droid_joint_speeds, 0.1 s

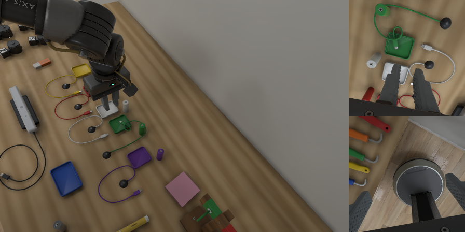R joints 149 -9 -131 95 -30 53 -157, 456 25 1055, 0 0 -100, 0 -100 0, 110. L joints 6 122 -37 92 -60 31 -129, 272 723 927, 0 0 -100, -60 -80 0, 20. Torso joints 616. Camera 479 350 1487, -3 58 -82, 96 25 15

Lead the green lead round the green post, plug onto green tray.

done
